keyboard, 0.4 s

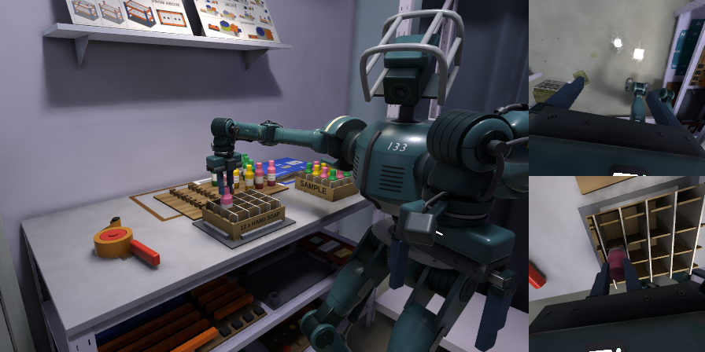R -128 364 1024, 1 100 2, 75 -2 66, 23. L 216 273 340, 0 100 0, -46 0 89, 110. Base. Camera 512, 0 29 96, 100 0 0

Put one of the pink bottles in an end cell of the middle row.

R> f24 x4
